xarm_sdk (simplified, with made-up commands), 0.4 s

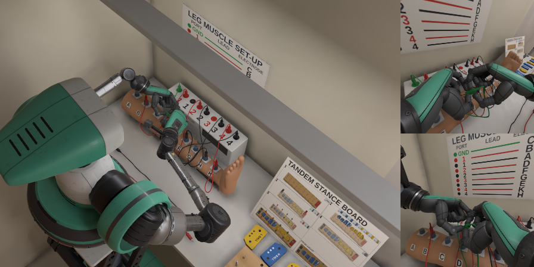R 463 164 1041, 29 72 -63, 92 -3 39, 4, tips 17 31 106, 19 56 108, 6 43 74, -10 40 66, -22 39 59. L 463 165 1033, -24 -66 -71, -94 34 0, 2, tips 17 -33 107, 20 -56 108, 7 -45 63, -10 -43 56, -22 -42 51. Base. Camera -264 -632 2420, 44 38 -81, 71 -70 6
right.set_servo_cartesian([463.1, 164.4, 1040.7, 148.6, -42.3, 110.6])
right.set_gripper_position(33)
right.move_thumb(17.4, 30.5, 106.5)
right.move_index(19.0, 55.7, 108.4)
right.move_middle(5.7, 43.0, 74.0)
right.move_ring(-9.8, 40.1, 65.9)
right.move_little(-21.5, 39.3, 59.3)
left.set_servo_cartesian([463.3, 164.6, 1032.5, -179.9, -44.8, -109.8])
left.set_gripper_position(20)
left.move_thumb(17.5, -33.2, 106.7)
left.move_index(19.7, -56.2, 108.0)
left.move_middle(6.8, -44.8, 63.0)
left.move_ring(-10.1, -43.3, 55.6)
left.move_little(-22.1, -41.7, 51.0)
base.move(0.0, 0.0, 0.0)

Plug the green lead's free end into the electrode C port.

right.set_servo_cartesian([462.8, 165.1, 1040.1, 148.6, -42.3, 110.6])
right.set_gripper_position(0)
right.move_thumb(18.4, 40.8, 102.9)
right.move_index(20.8, 48.0, 103.7)
right.move_middle(6.0, 43.5, 69.5)
right.move_ring(-9.8, 40.1, 61.7)
right.move_little(-20.5, 39.3, 56.3)
left.set_servo_cartesian([469.3, 179.9, 1048.7, -179.9, -44.7, -109.8])
left.set_gripper_position(127)
left.move_thumb(17.5, -25.5, 105.9)
left.move_index(18.7, -67.8, 107.2)
left.move_middle(6.8, -43.7, 69.0)
left.move_ring(-10.1, -42.3, 57.6)
left.move_little(-22.1, -41.7, 54.0)
